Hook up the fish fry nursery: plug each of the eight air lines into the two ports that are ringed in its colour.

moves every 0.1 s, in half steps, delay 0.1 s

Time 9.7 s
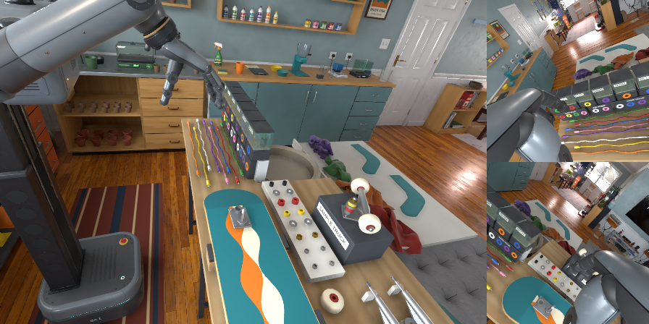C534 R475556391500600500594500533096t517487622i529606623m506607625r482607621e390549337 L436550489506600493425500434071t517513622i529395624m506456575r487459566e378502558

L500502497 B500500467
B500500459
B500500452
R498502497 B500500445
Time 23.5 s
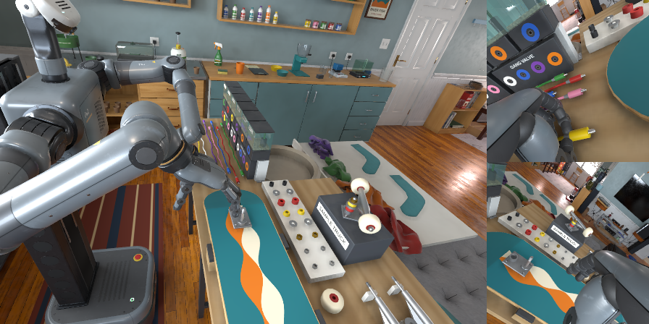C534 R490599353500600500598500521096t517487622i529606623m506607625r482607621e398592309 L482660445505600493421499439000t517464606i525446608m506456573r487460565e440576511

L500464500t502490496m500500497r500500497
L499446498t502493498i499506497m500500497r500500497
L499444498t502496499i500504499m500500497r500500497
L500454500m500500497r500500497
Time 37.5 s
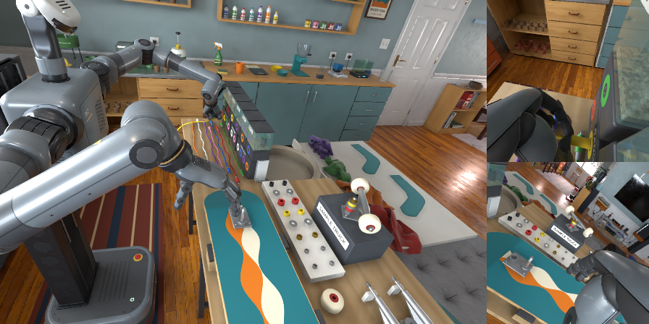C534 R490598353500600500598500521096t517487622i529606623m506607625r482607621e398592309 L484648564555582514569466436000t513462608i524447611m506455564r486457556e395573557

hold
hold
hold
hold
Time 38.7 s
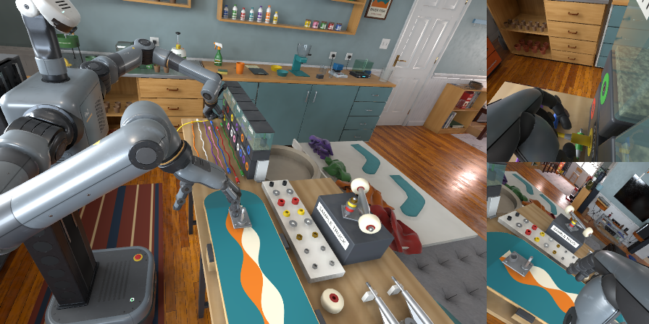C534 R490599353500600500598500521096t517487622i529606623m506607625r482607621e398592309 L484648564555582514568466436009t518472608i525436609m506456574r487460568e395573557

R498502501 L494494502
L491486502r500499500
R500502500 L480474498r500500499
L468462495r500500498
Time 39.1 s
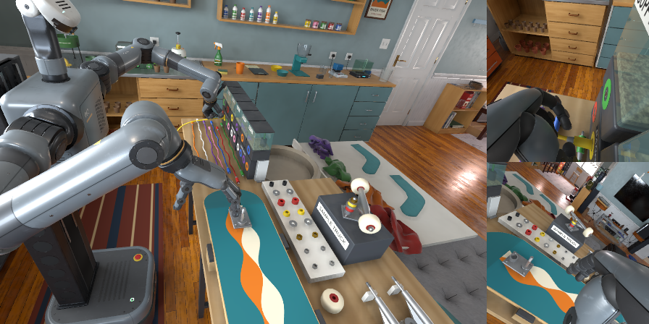C534 R490599353500600500598500521096t517487622i529606623m506607625r482607621e398592309 L482646564555582514568466436008t518471608i525437609m506456575r487459570e394572558

L457454488500502500500r500500497
L452452482501506502500r500500498
L455456472504514505500
L461466460506524508500
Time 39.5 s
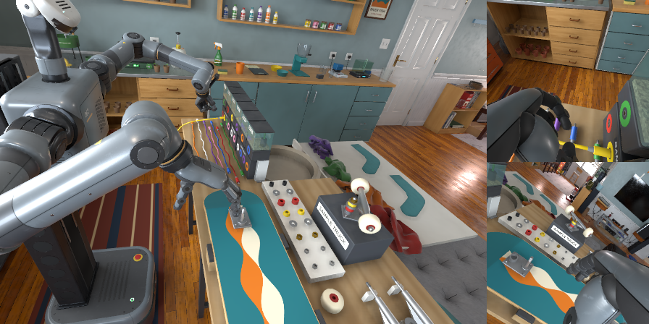C534 R490599353500600500598500521096t517487622i529606623m506607625r482607621e399592309 L473635561555583513566466433007t518470608i525437609m506456575r487460567e384568559

L475476446507534509500t499500500
L487488436510542513500
L498494430513548513500
L504498425513552513500e509488495
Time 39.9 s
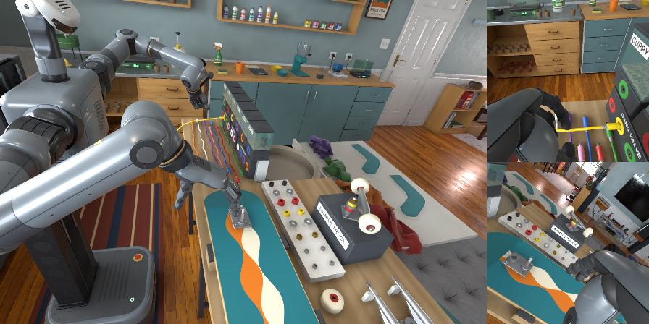C534 R490598353500600500598500521096t517487622i529606623m506607625r482607621e399592309 L468631548551586504547476415007t517470608i525437609m506456575r487460567e378566559

L506502424511552514500
L508502420511552514500
L511506417514554514500
L514508415514554514500
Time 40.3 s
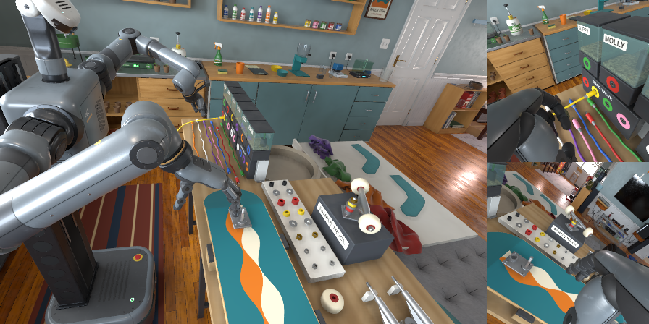C534 R490599353500600500598500521096t517487622i529606623m506607625r482607621e398592309 L469630531541591494511488401007t517470608i525437609m506456575r487460567e382564558

L518510409511552514500
L521514407511552514500
L522516406513554513500e558492480
L522516406513554513500e562490472
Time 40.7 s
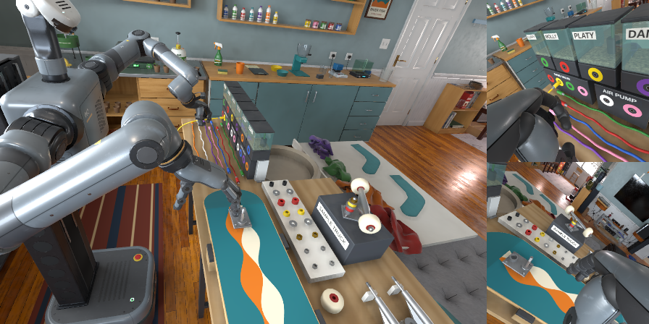C534 R490599353500600500598500521096t517487622i529606623m506607625r482607621e398592309 L472633511527596489472497404007t517470608i525437609m506456575r487460567e393564556

L522518406513552513500
L524522405510550513500
L524530407510548513500
L522538411509544511500
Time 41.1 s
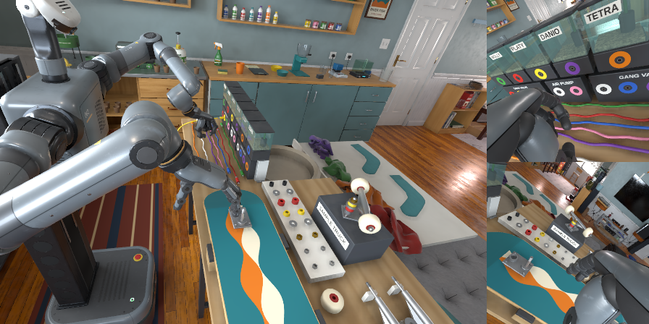C534 R490599353500600500598500521096t517487622i529606623m506607625r482607621e399592309 L476636492515598490441500419007t517470608i525437609m506456575r487460567e408564548

L520550423506532508500
L517558435504522505500
L512550457502512503500
L506534475501506502500
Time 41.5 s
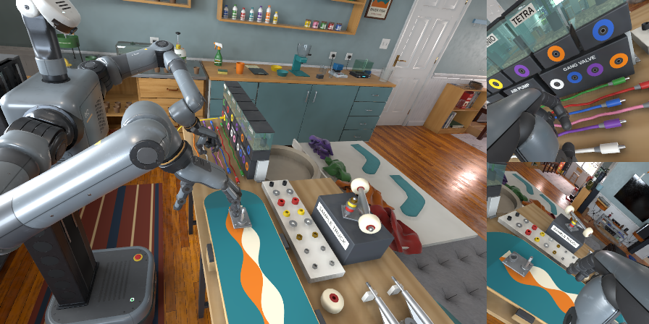C534 R490599353500600500598500521096t517487622i529606623m506607625r482607621e399592309 L480648474505600493421500438007t517470608i525437609m506456575r487460567e422569539

L501516489
L500506497
L500502500499500498500
hold
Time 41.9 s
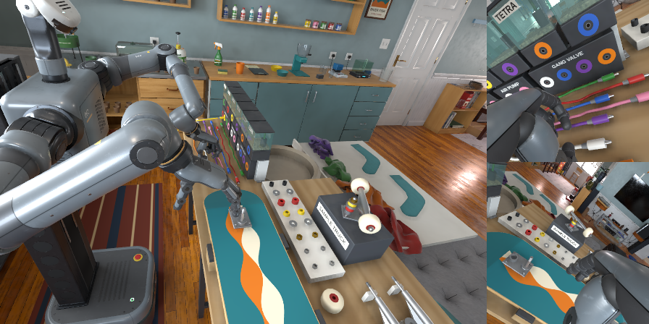C534 R490599353500600500598500521096t517487622i529606623m506607625r482607621e399592309 L480651472505600493420500440007t517470608i525437609m506456575r487460567e425571536

L500504500
L502516496
L501532489500502500500
L503536488
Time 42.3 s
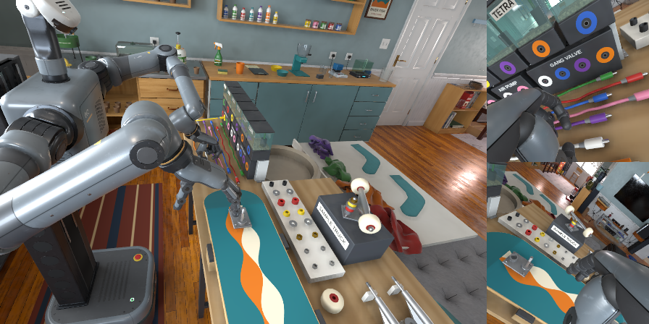C534 R490599353500600500598500521096t517487622i529606623m506607625r482607621e399592309 L481653471505600493420500440007t517470608i525437609m506456575r487460567e426572535

L501532492
L499526496
L499520498
L500512500
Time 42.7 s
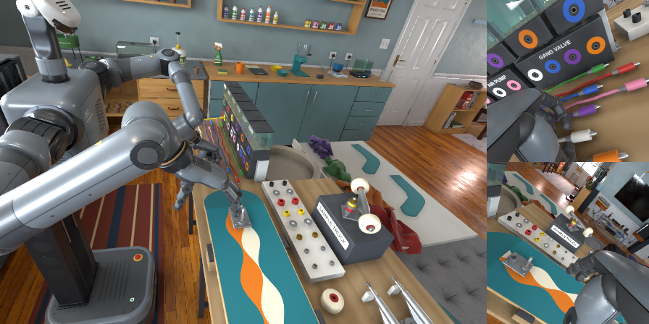C534 R490599353500600500598500521096t517487622i529606623m506607625r482607621e399592309 L481659469505600493420500440007t517470608i525437609m506456575r487460567e428575533

L500510500
Lt501500500
hold
hold
hold
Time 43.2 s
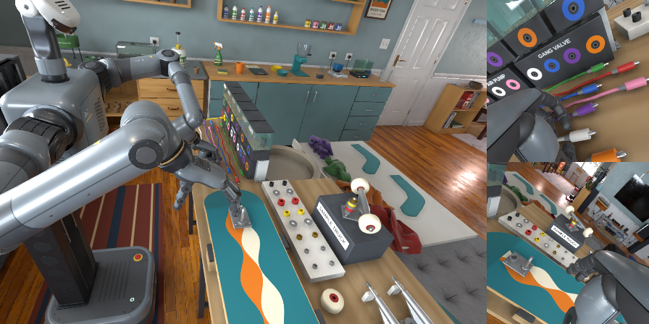C534 R490598353500600500598500521096t517487622i529606623m506607625r482607621e399592309 L481659469505600493420500440007t517471608i525437609m506456575r487460567e428576533

Lt501495500i500505500
Lt500495500
hold
Li499505500
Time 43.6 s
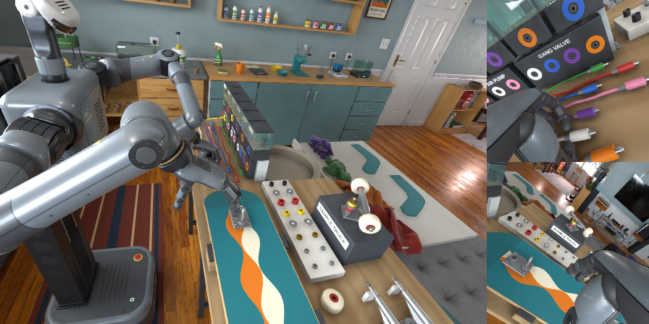C534 R490598353500600500598500521096t517487622i529606623m506607625r482607621e399592309 L481659469505600493420500440005t517469608i525440609m506456575r487460567e428576533

Lt500497500i499505500
Lt500496500i499505500
Li499506499
Lt500496499i499506499
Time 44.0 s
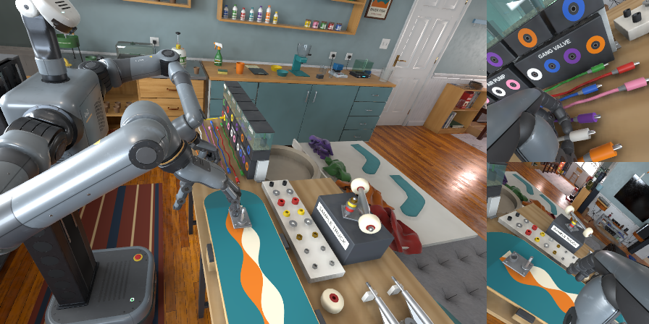C534 R490598353500600500598500521096t517487622i529606623m506607625r482607621e398592309 L481659469505600493420500440000t517466608i525444610m506456575r487460567e428576533

Lt501495499i500501499
Lt501497498i500503498r500500499
Lt501493497i499507496m500500497r500500497
Lt502489494i499511493
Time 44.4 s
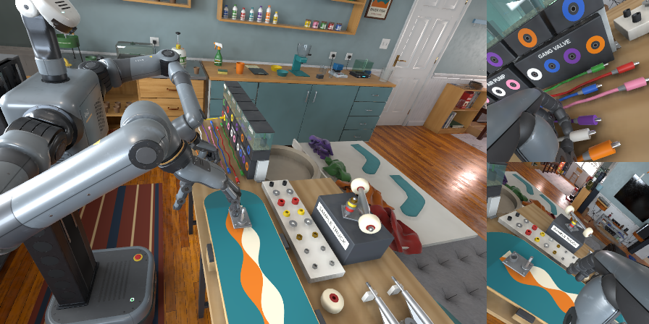C534 R490598353500600500598500521096t517487622i529606623m506607625r482607621e398592309 L481659469505600493420500440000t517465608i525446609m506456575r487460567e428576533

L498504501t502488494i499512493m500500497r500500497
L497490500m500500497r500500497
R500502500 L497470500m500500497r500500497
L500448500m500500497r500500497
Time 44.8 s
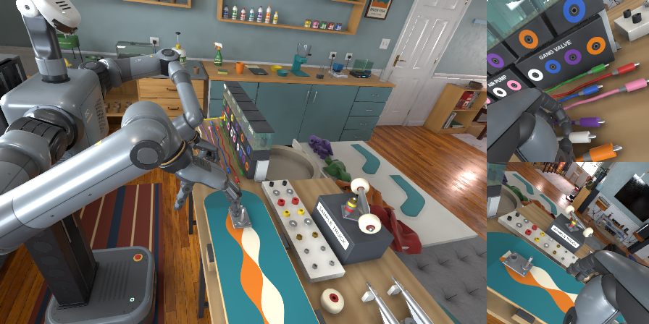C534 R490599353500600500598500521096t517487622i529606623m506607625r482607621e399592309 L481657469505600493420500440000t516464607i524448608m506456571r487460562e428575533

L500442500m500500497r500500497
L500452500e487464506
L498470501m500500497r500499497
L500488500
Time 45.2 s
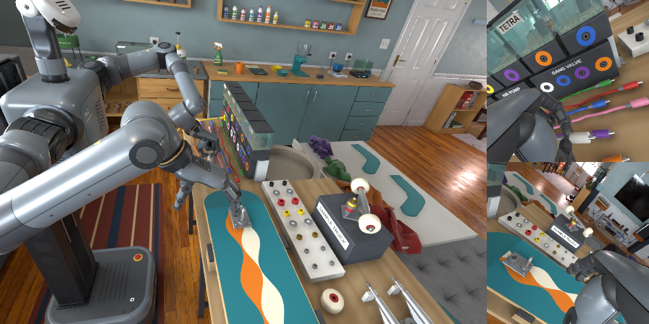C534 R490598353500600500598500521096t517487622i529606623m506607625r482607621e399592309 L481646469505600493420500440000t516464607i524448608m506456567r487459559e426569534

Lm500500497
Lm500499498r500499499
hold
L500478500493498498500
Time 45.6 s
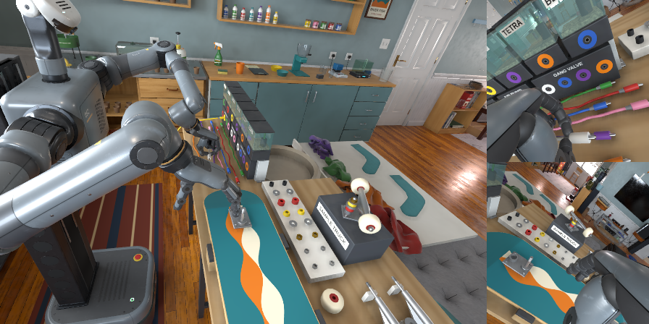C534 R490599353500600500598500521096t517487622i529606623m506607625r482607621e398592309 L481645469505600493420500440000t516464607i524448608m506455564r487458557e425568535

L498430501480492498500
L498394504468488498500
L497382502465488497500
L497382502466488499500
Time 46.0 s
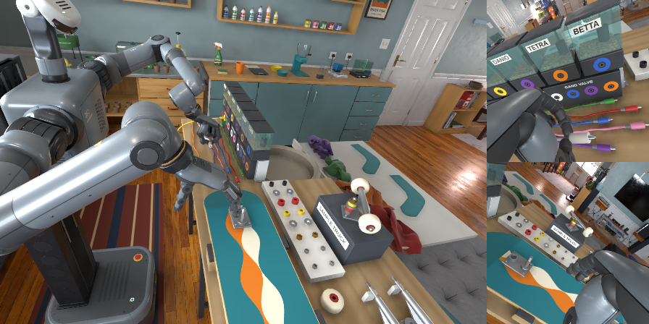C534 R490599353500600500598500521096t517487622i529606623m506607625r482607621e398592309 L481632469507598480423493437000t516464607i524448608m506455564r486458557e419564540

L498384501466488499500
L500384500468488498500
L497384500472486497500
L496384501473486496500e468472505
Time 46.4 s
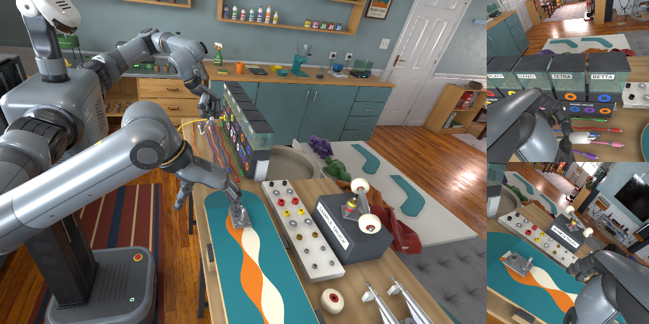C534 R490599353500600500598500521096t517487622i529606623m506607625r482607621e398592309 L481602468512588455430476433000t516464607i524448608m506455564r486458557e408559547

L494384499475486497500e474470500
L494384499476484496500e483472495
L494384499479484496500e488472492
L495386497479484496500e493472488
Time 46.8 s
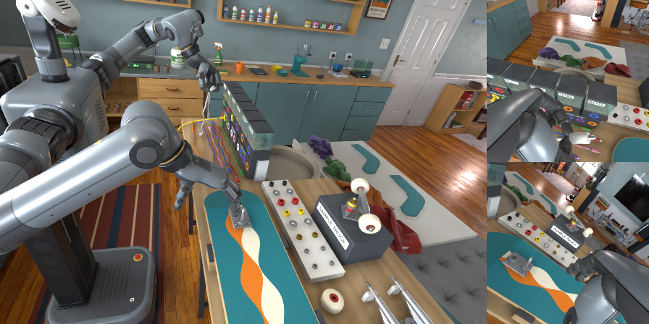C534 R490598353500600500598500521096t517487622i529606623m506607625r482607621e398592309 L480575468521578441437465431000t515464607i524448608m506455564r486458557e402554547

L493386498479484496500e498472484
L489390499479484496500e498470484
L480398501480482498500
L464414503483476498500
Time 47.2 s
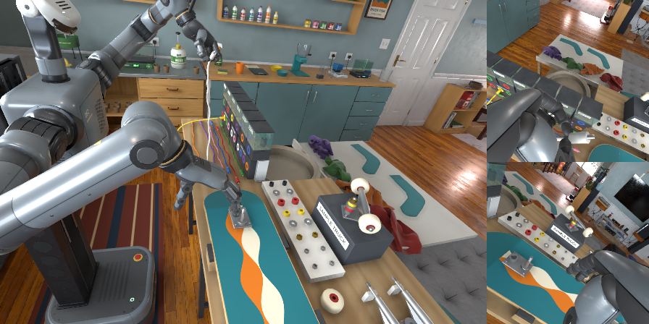C534 R490598353500600500598500521096t517487622i529606623m506607625r482607621e398592309 L478549467531568433445455430000t515464607i524448608m506455564r486458557e401548544

L444434504486470501500
L425456508490464503500
L410482512492460506500
L407508518495458507500
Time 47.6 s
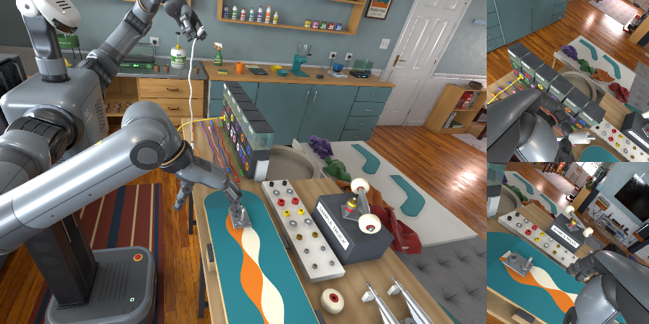C534 R490599353500600500598500521096t517487622i529606623m506607625r482607621e398592309 L466536469546562436464448423000t515464607i524448608m506455564r486458557e396542543

L414530527498458507500
L431552535499462508500e456502515
L454574544502464509500e458512521
L470590552505466509500e462520523
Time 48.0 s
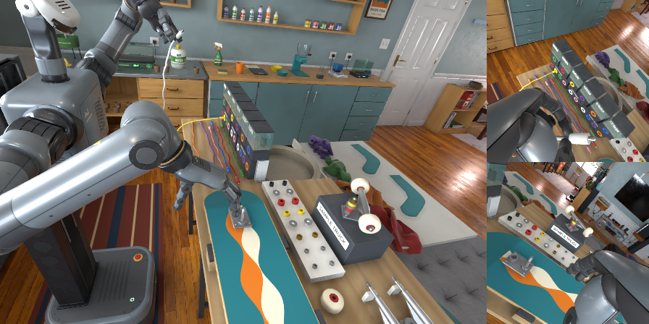C534 R490599353500600500598500521096t517487622i529606623m506607625r482607621e398592309 L449543476561563451491445417000t515464607i524448608m506455564r486458557e387541546

L482600558506468508500
L488602558506470508500
L489604560506472508500
L489604560506470508500
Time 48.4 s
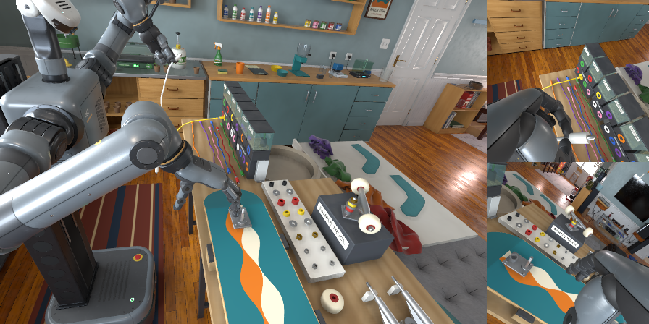C534 R490599353500600500598500521096t517487622i529606623m506607625r482607621e398592309 L445565489567568469514448415000t515464607i524448608m506455564r486458557e378548552

L490604559506470508500
L495602555506472508500
L503600549506474508500
L514600543507478509500
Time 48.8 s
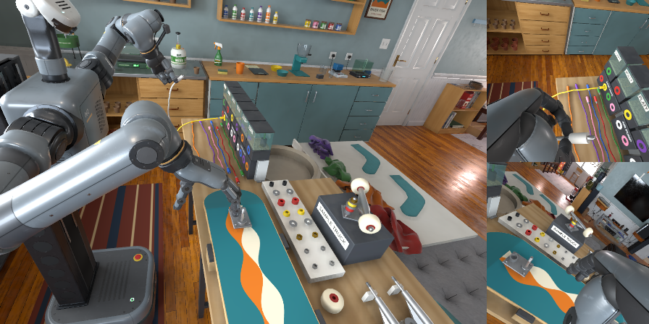C534 R490598353500600500598500521096t517487622i529606623m506607625r482607621e398592309 L444587502568572487534453419000t515464607i524448608m506455564r486458557e372554556

L525598534507482509500e532508502
L535596525509486508500e552506497
L545594521509488508500e567510495
L551592516509490511500
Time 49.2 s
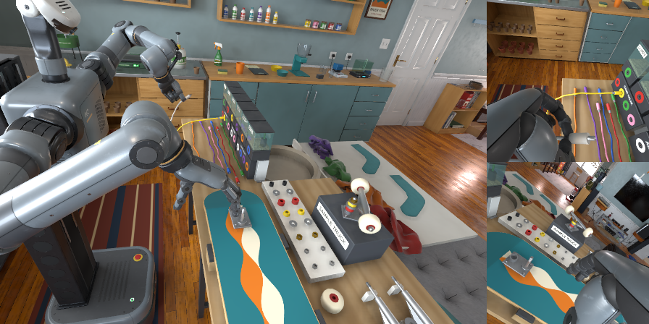C534 R490599353500600500598500521096t517487622i529606623m506607625r482607621e398592309 L450609509564577501547461421000t515464607i524448608m506455564r487458557e379557556

L552592515509492511500
L554590516509494508500
L554586516508494507500
L555580515505494506500
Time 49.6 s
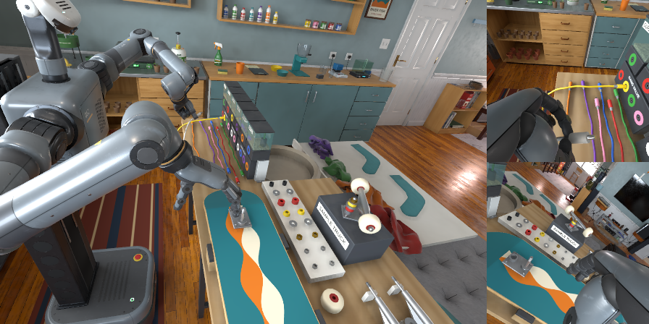C534 R490599353500600500598500521096t517487622i529606623m506607625r482607621e398592309 L461629513558581510555470422000t515464607i524448608m506455564r486458557e396562554

L555574515504496505500
L556566516502496503500e545524482
L558560518e539520482
L555552518
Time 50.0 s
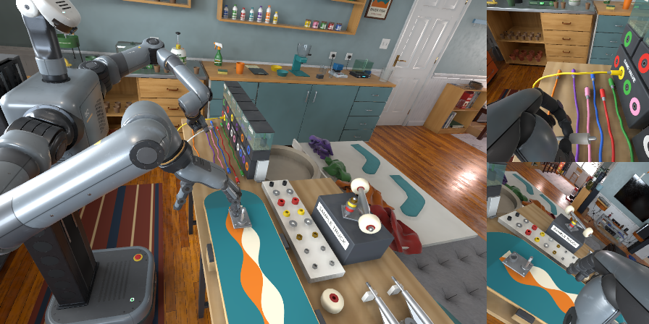C534 R490599353500600500598500521096t517487622i529606623m506607625r482607621e398592309 L473644517555583514559474423000t515464607i524448608m506455564r487458557e408570550

L548546516
L540536512
L526524507
L514512504500498500500
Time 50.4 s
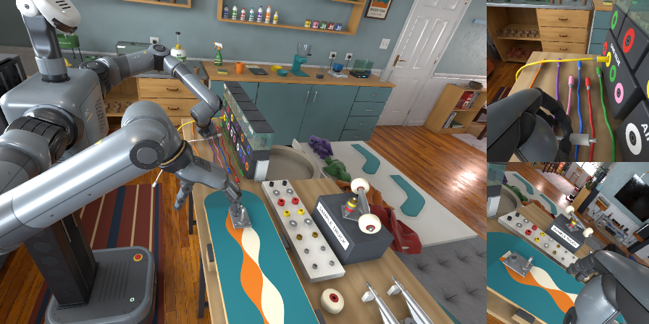C534 R490599353500600500598500521096t517487622i529606623m506607625r482607621e398592309 L483653520555583514559474423000t515464607i524448608m506455564r486458557e415575547

L504506502
L500502500499500498500
hold
hold
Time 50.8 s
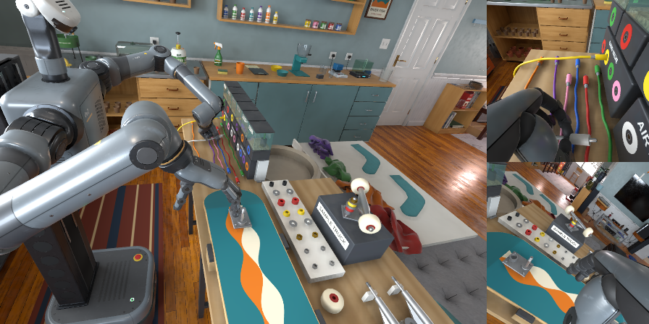C534 R490599353500600500598500521096t517487622i529606623m506607625r482607621e398592309 L484654520555583514559474424000t515464607i524448608m506455564r486458557e416576546

hold
hold
hold
hold
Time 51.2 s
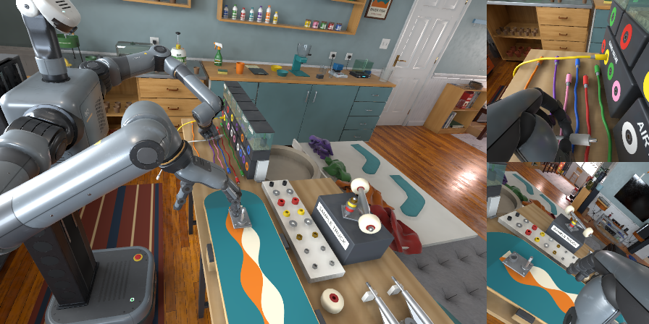C534 R490599353500600500598500521096t517487622i529606623m506607625r482607621e398592309 L484654520555582514559473424000t515464607i524448608m506455564r486458557e415576546

hold
hold
hold
hold
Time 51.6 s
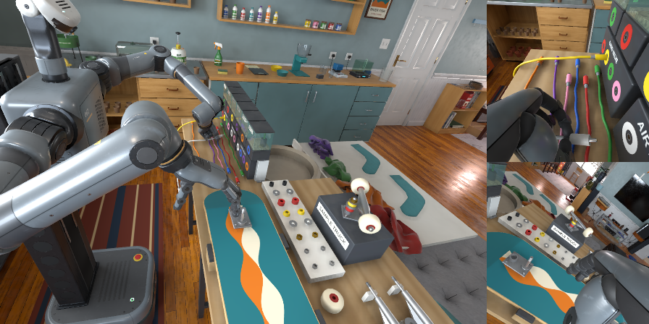C534 R490599353500600500598500521096t517487622i529606623m506607625r482607621e398592309 L484654520555582514559473424000t515464607i524448608m506455564r486458557e415576546

hold
L521504507497492500500
L538504513493486498500
L537504514492488499500
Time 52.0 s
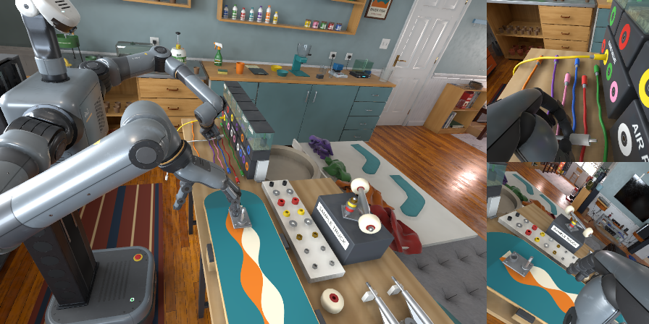C534 R490598353500600500598500521096t517487622i529606623m506607625r482607621e398592309 L487654521555582515562472427000t515464607i524448608m506455564r486458557e416576546

L526502510493492498500
L518502506
L511502504499498498500
L510502503
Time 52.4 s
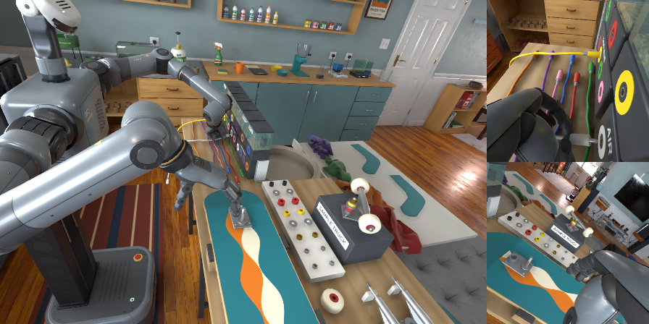C534 R490599353500600500598500521096t517487622i529606623m506607625r482607621e398592309 L493655523555582514565469431000t515464607i524448608m506455564r486458557e418578544

L508502501
L506494501
L503484500
L500480500
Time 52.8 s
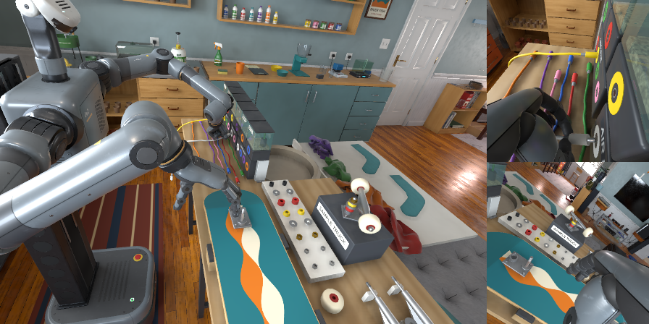C534 R490599353500600500598500521096t517487622i529606623m506607625r482607621e398592309 L494653523555582514566468431000t515464607i524448608m506455564r486458557e419578544

L500482500
L504484499
L506488498
hold
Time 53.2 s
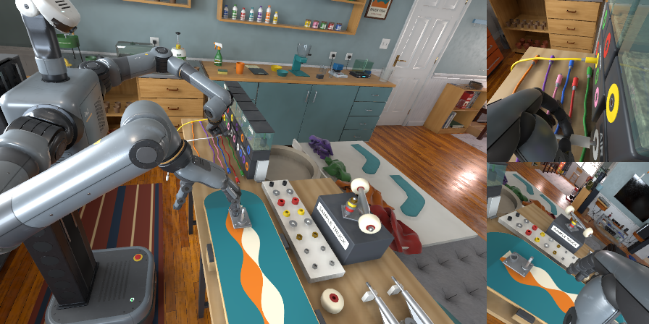C534 R490598353500600500598500521096t517487622i529606623m506607625r482607621e398592309 L493650523554583514566469432000t515463607i524447609m506455564r486458557e418576544

L506498501
hold
hold
hold
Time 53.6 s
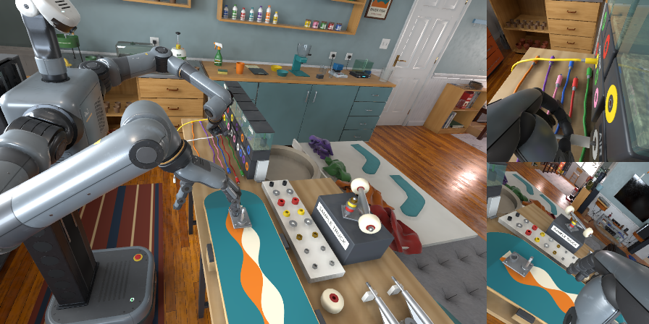C534 R490598353500600500598500521096t517487622i529606623m506607625r482607621e398592309 L493650523554583514566469432000t515463606i524447609m506455564r486458557e418576544

hold
hold
hold
hold
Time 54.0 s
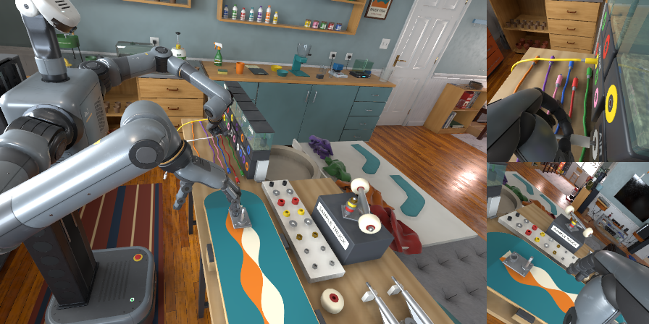C534 R490598353500600500598500521096t517487622i529606623m506607625r482607621e398592309 L493650523554583514566469432000t515463606i524447609m506455564r486458557e418576544

hold
hold
hold
hold
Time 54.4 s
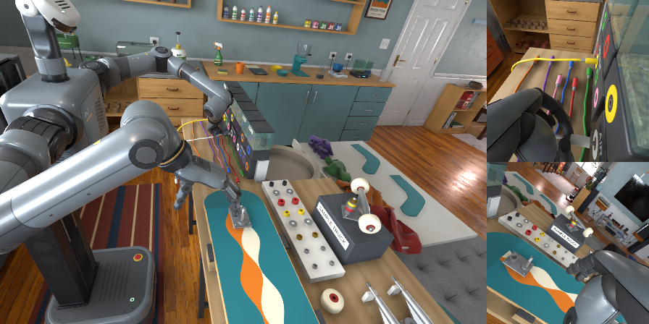C534 R490598353500600500598500521096t517487622i529606623m506607625r482607621e398592309 L493650523554583514566469432000t515463606i524447609m506455564r486458557e418576544

hold
hold
hold
hold
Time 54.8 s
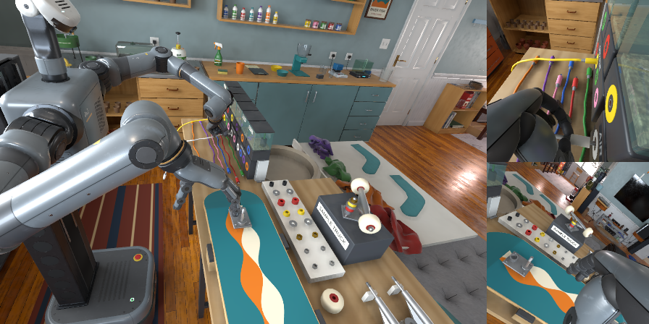C534 R490598353500600500598500521096t517487622i529606623m506607625r482607621e398592309 L493650523554583514566469432000t515463606i524447609m506455564r486458557e418576544

hold
hold
hold
L509498498
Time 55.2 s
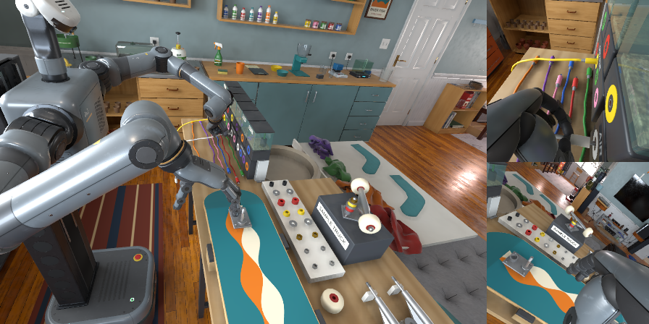C534 R490598353500600500598500521096t517487622i529606623m506607625r482607621e398592309 L493650523554583514566469432000t515463606i524447609m506455564r486458557e418576544

L513496497
L520496499
L524498501
L527502502
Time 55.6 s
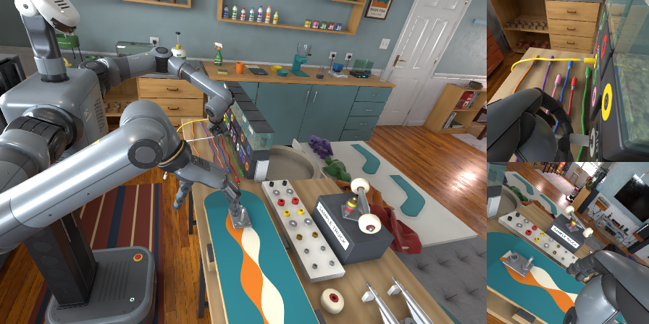C534 R490598353500600500598500521096t517487622i529606623m506607625r482607621e398592309 L494649523554583515566469432000t514462606i525446610m506455564r486458557e419576543

L528504503
L527502504
L524500504
R507506499 L513502500
